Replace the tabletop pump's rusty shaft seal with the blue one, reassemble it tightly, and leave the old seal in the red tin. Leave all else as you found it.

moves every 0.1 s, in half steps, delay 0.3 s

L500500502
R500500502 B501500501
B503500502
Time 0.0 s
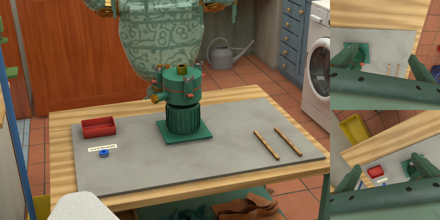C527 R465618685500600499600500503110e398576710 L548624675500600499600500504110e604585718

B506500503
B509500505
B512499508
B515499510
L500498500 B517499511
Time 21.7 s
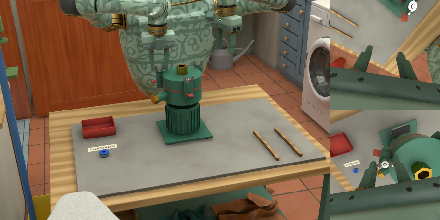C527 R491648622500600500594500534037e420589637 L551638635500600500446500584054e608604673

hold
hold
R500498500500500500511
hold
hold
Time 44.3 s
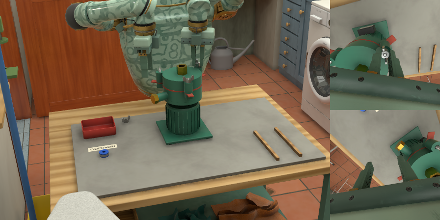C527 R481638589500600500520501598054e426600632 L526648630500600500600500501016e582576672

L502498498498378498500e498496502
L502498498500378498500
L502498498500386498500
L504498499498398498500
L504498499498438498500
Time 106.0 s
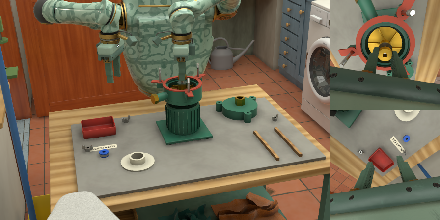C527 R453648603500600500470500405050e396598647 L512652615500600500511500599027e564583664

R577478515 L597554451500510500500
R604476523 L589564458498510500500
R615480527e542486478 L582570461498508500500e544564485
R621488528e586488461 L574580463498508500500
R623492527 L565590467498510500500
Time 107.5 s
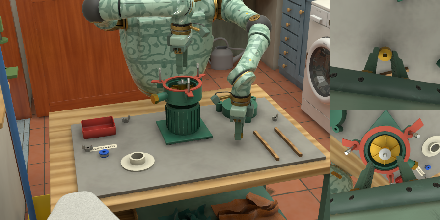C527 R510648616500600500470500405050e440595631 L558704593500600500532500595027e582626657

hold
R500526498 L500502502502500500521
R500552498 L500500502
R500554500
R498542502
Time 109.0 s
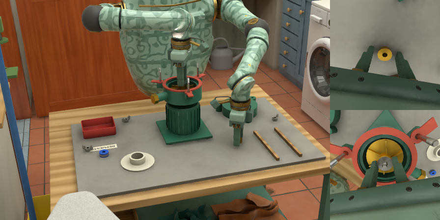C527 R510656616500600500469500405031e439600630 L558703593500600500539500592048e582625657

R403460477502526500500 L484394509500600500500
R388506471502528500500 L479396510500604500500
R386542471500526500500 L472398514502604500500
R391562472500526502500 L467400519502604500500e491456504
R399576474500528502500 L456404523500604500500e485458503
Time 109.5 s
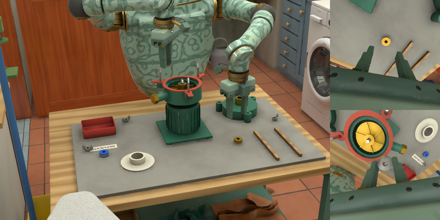C527 R491642610500600500450500413031e423593635 L555675594500600499595501531048e587613659

R407584476500528500500 L449410528500602500500
R412594479500526500500 L437420533500604500500
R420598481500526500500 L428430538500604500500
R432604483500526500500 L421446542500602500500
R440610483498528500500 L414458545500602500500
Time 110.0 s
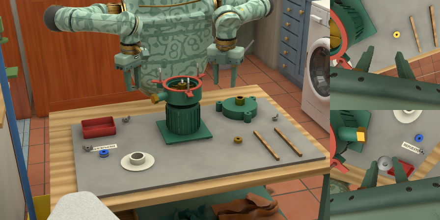C527 R464663603500600500430500428031e402606640 L542650601500600500579500439048e583603660

R452616487498528502500 L410478548500602500500
R463616490500524500500 L410494548500596500500
R479606493500514500500 L424514541502564500500
R490588498498506500500 L445526529502528500500
R498558500 L472528516
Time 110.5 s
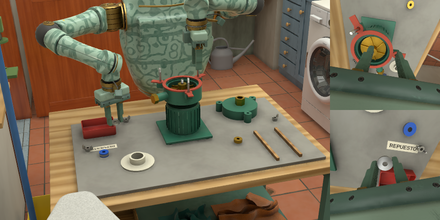C527 R449693599500600501415500448031e394621643 L519641612500600499496499400048e573603657

R502532500 L492522508
R502512500 L502512502
hold
hold
L500500500500500500500
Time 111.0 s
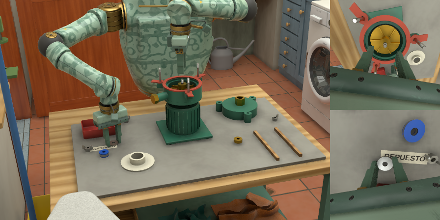C527 R447707598500600500413500450031e395628643 L511647616500600500484500401048e569606656

R502504502500500500519 L500504500
R502502502 L500532498
R502498500 L500560498
L500564500
R498498500 L498550502
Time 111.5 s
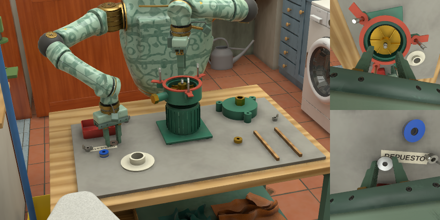C527 R448707599499600499414499450050e395628643 L512650616500600500484500401048e570609656

L500530502
L500514500500500500460
L500502500500500500460
L500500502500500500469
hold
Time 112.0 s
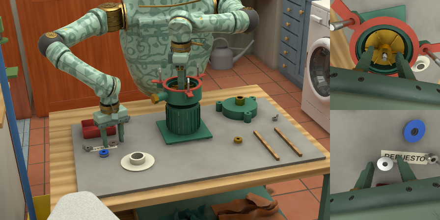C527 R447707598500600500413499450050e395628643 L512662615500600500484500401031e571617655

R500492500 L500492500
R502458502500496500500 L500460500
R503420503500490500500 L502420500
R507394504500482500500 L506392501
R513386507500476500500 L520388504
R521384509502474500500 L555410512
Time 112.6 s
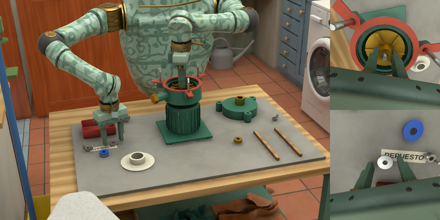C527 R447701598500600500415499448050e394624643 L512657616500600501484501401027e570611655

R530384511502472500497 L589440522
R546388514500474500500 L611468526e598494528
R556392516500474500500e536438485 L617488526e605506535
R568404519502474502500 L617502526e603510543
R579412523502474502500 L617506528e598514548
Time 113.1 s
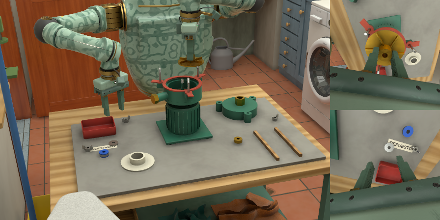C527 R452674600500600500427500432047e394613644 L522635618500600500484500401027e579598660

R591426526500474500500 L612512529
R598440528500474500500 L607516525
R606454529500474500500 L584512518500500500500
R612470533500474500500 L556508514
R614486531500474498500 L527504508
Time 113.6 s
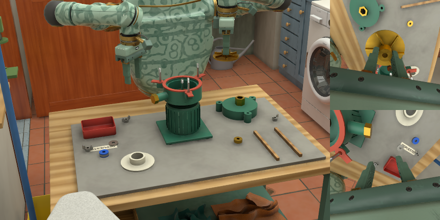C527 R474647606500600499448499415047e412596638 L556636626500600500484500401027e609603674

R608502530500476498500
R589516524500484498500 L500498500
R564528518
R535528510
R510522502
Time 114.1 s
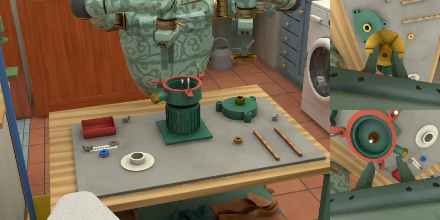C527 R504642614499600500469500405047e436592633 L566639628500600500484500401027e614605678

R498512502
R498504502
hold
hold
R500544500
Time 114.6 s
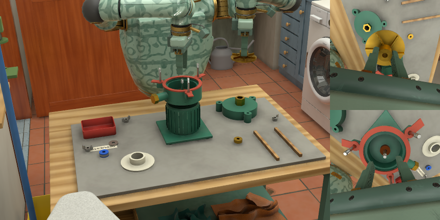C527 R510648616500600500470500405047e440595631 L566639628500600500484500401027e614605678

R500590500
R498600500
R498580500
R499546504
R499518504500500500460
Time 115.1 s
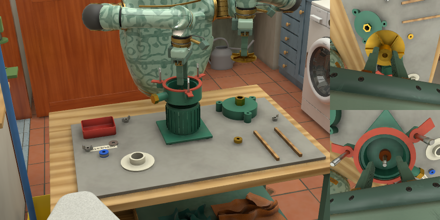C527 R510663615500600500470500405047e440604629 L566639628500600500484500401027e614605678

R500502502498500500460
R500500500498500500470
R500500500500500500500
hold
R500496500
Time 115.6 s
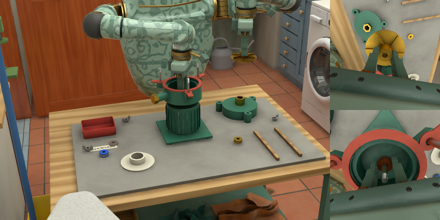C527 R510669616500600500470500405030e439607628 L566638628500600500484500401027e614605678

R500488500
R500460500
R500426500
R498396502498502500500
R489378502498504500500
R456388505500508500500
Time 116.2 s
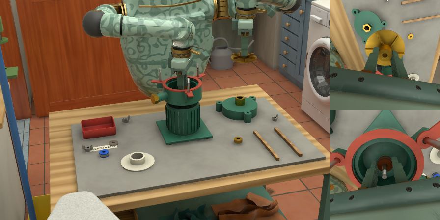C527 R510663616500600501470501405030e439603629 L566639628500600500484500401027e614605678

R420416509500512500500
R394462510500514500500
R381498509502514502500
R379524510502514502500
R383538511502514500500
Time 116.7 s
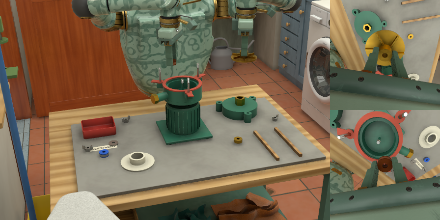C527 R496639616501600499462499408030e425591635 L566639628500600500484500401027e614605678

R385550512502514500500
R387560510502514502500
R392566509502512502500
R395572510500512500500
R402578509500514500500
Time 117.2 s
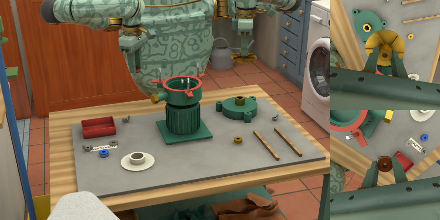C527 R468648618501600500451500413030e402597642 L566639628500600500484500401027e614605678

R408584509500514502500
R417590506500514502500
R429594505500512500500
R452586506500508500500
R474572505
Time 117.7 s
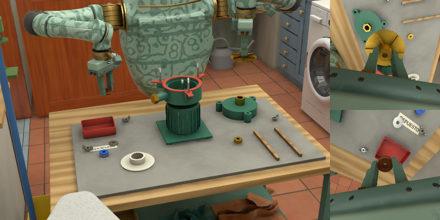C527 R441669620500600500441500419030e381611657 L566638628500600500484500401027e614605678

R489550502
R496528501
R500512500
hold
hold
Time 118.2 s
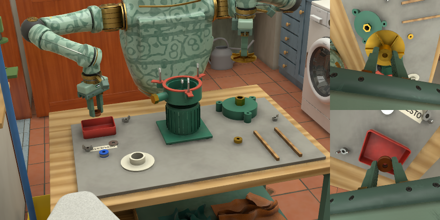C527 R431689620500600500437500422030e376620664 L566639628500600500484500401027e614605678

R500498502
R500504502
R498536508
R497568512
R498570508
R499554504
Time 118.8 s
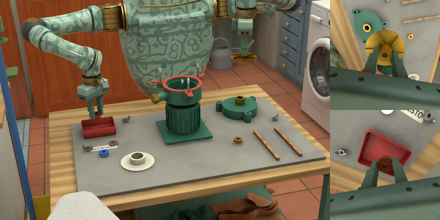C527 R431693621500600500437500422030e376621664 L566638628500600500484500401027e614605678

R502534502
R500518500
R500506500
R500506502500502500500
hold
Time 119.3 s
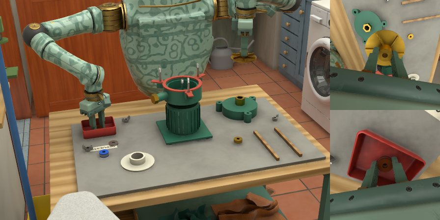C527 R431706622500600500438500422030e377624662 L566638629500600500484500401027e614605678

hold
R500502502
R500500502500500500513
hold
hold
hold
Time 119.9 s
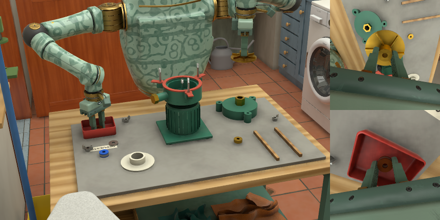C527 R431706622500600500437500422031e377624662 L566639628500600500484500401027e614605678

R500490500
R500456500
R501420496500498500507
R506410475500490500500e503468495
R514422446500480500500
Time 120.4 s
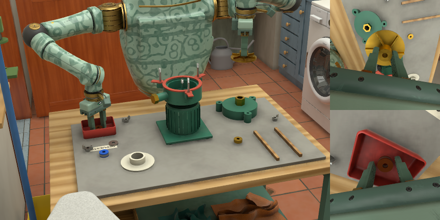C527 R431704622500600500437500422043e376624663 L566639628500600500484500401027e614605678

R521456414500474500500
R526490391500472500500
R528516383500470500500
R529526386498470500500
R525530405498476500500
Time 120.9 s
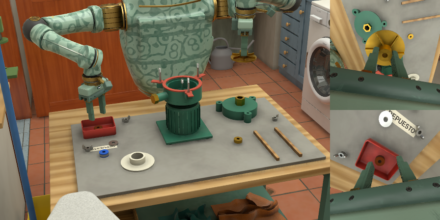C527 R435687608500600500449500414050e384617653 L566639628500600500484500401027e614605678

R518528428498482500500
R510522455498490500500
R505516477
R502510492
hold
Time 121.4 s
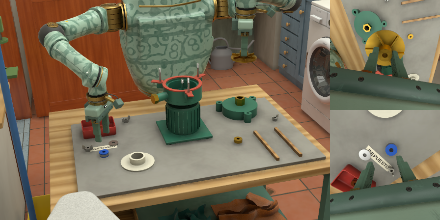C527 R441693584500600501469501405050e399619640 L566639628500600500484500401027e614605678

hold
hold
hold
R496530499
R494558499
R494554499500498500500
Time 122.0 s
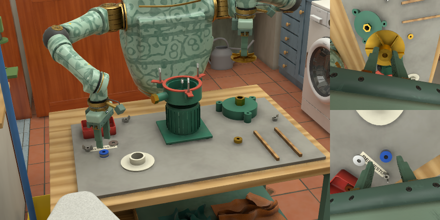C527 R442695581500600500470500405050e402621638 L566639628500600500484500401027e614605678

R498530500
R500514502
R500506502
hold
hold
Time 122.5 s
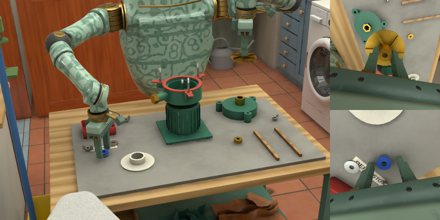C527 R441706580500600501471501404050e403626637 L566639628500600500484500401027e614605678

R500498502498500500460
R500498502498500500460
R500498502500500500460
R500498500500500500490
R500498500500500500490
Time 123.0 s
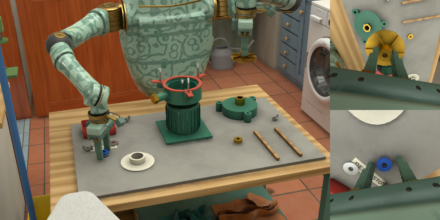C527 R441706580500600500471500404036e403626637 L566639628500600500484500401027e614605678

R500498502500500500490
hold
hold
hold
hold
hold
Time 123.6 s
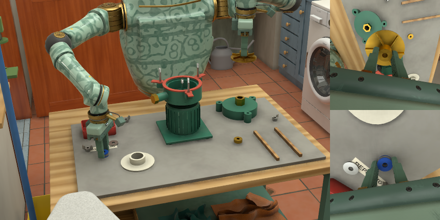C527 R441706580500600500471500404030e403626637 L566639628500600500484500401027e614605678

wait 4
R503458503
R509416506
R521392515
R534392522e499438504
R549396527e508442500
R562400534
R571408540
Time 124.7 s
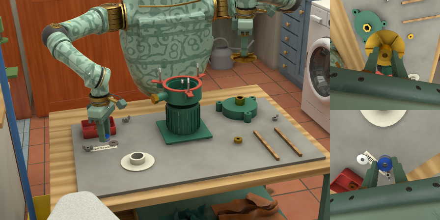C527 R444689582500600499471499404030e401619639 L566638628500600500484500401027e614605678

R579416542502500500500
R586424545
R590430548
R592440549
R596444550500500500500
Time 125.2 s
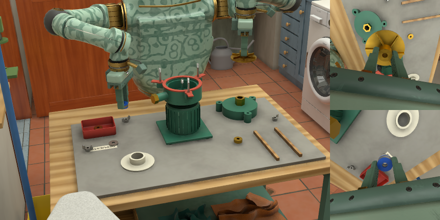C527 R465663593500600500470500404030e407604637 L566639628500600500484500401027e614605678

R599450552
R601456553
R601464553500500500500
R599472552
R584488545
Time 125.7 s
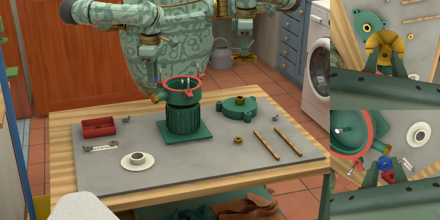C527 R491648606500600499470499405030e424595634 L566639628500600500484500401027e614605678

R561506532
R531516517
R509518506
R500512502
hold
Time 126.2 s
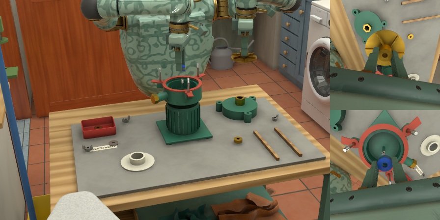C527 R510647616500600499470499405030e440593632 L566639628500600500484500401027e614605678

hold
hold
R498518500
R498536500
R498536500
R498524502
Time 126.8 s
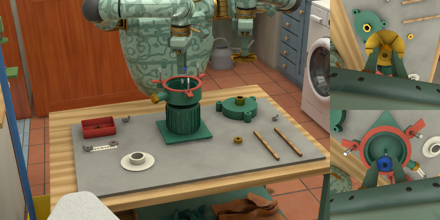C527 R511649616500600499470499405030e440595631 L566639628500600500484500401027e614605678

R500512502
R500504502
hold
hold
R500526502
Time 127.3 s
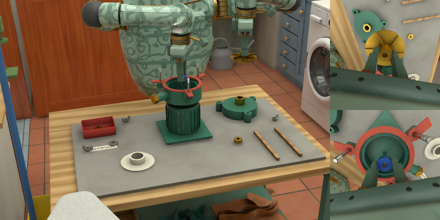C527 R510655616500600499470499405030e439599630 L566638628500600500484500401027e614605678

R500550502
R498564502
R498568500
R498556500
R498540502
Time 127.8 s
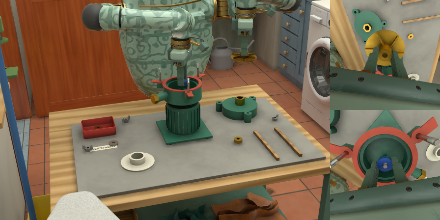C527 R510663616500600499470499405030e439603629 L566638629500600500484500401027e614605678

R498524502
hold
L500498500
hold
hold
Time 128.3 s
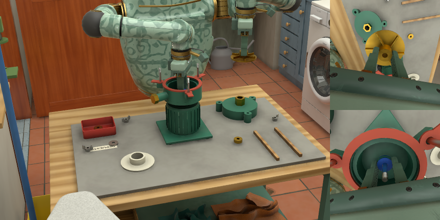C527 R510669616501600499471499404030e439606628 L566638629500600500484500401027e614605678

R498508502
R498502502502502502520
R498500502
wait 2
R500490502
R500458502
R500420502
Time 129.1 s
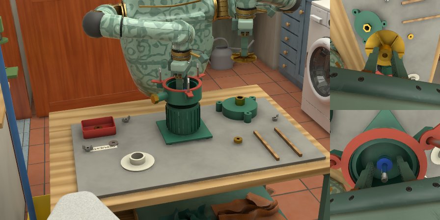C527 R510669616500600500470499405050e439606628 L566638628500600500484500401027e614605678

R500392502500502500500
R490388500500506500500 L492496500
R457406491500514500500 L459490493
R418434480500522500500 L420482483
R391468472500526500500 L389478476
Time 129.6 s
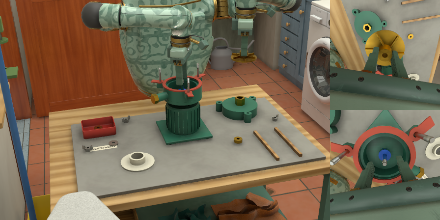C527 R510651616500600500469500405050e439594632 L566638628500600500484500401027e614605677

R384498471500528500500 L376482475e410484445
R388522471500528500500 L376488475
R391536472502526500500 L378494476
R395552475502526500500 L376506475
R401564476500528502500 L380522476
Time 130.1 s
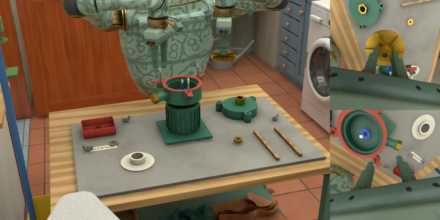C527 R486641609500600499449500414050e416592637 L541635623500600500484500401027e593600664

R413578477500528502500 L412542483
R425586479500526500500 L447554490
R436596484500526500500 L479546495
R446602486500526502500 L494528501
R459608489500526502500 L500510502
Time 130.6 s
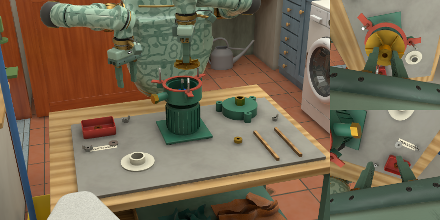C527 R461655603500600500430500428050e401601642 L514640616500600500484500401027e571601657

R471612494498526500500 L502502502
R484596497498518500500
R492572498
R498548500
R500528502
